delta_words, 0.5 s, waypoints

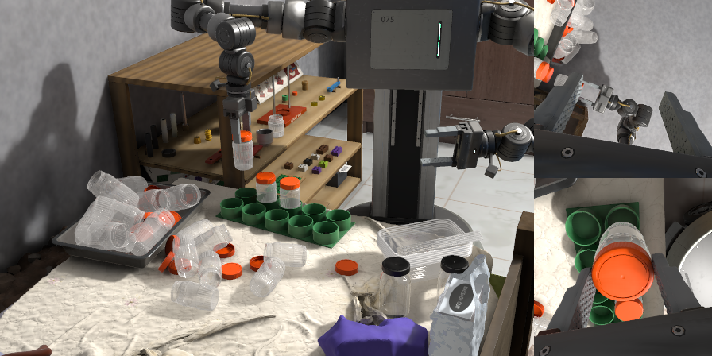R -104 705 1733, 1 100 0, 40 0 92, 55. L 359 655 1473, -100 0 -5, 1 -97 -22, 76. Base. Camera 923, -2 44 90, 100 5 0

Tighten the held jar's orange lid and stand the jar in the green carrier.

R down 67 near 2 tipright 1 close 10 L right 0 B500500500
